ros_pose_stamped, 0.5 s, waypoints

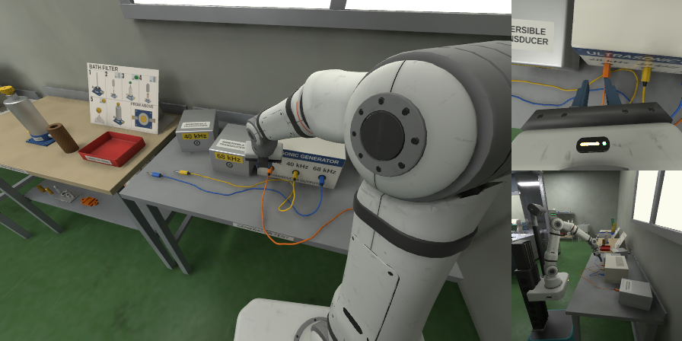R 530 190 107, 41 1 -91, 2 -100 -1, 28. Base. Camera 6 159 576, 72 8 -69, 11 -99 0
pose: {position: {x: 0.5304, y: 0.1900, z: 0.1068}, orientation: {x: -0.977, y: -0.011, z: -0.211, w: 0.005}}
gripper: {position: 0.0284}
base: {forward: 0.0000, left: 0.0000, turn_left: 0.000}

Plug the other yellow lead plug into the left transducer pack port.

pose: {position: {x: 0.5188, y: 0.3146, z: 0.1024}, orientation: {x: -0.936, y: -0.276, z: -0.211, w: 0.062}}
base: {forward: -0.0001, left: 0.0000, turn_left: 0.000}
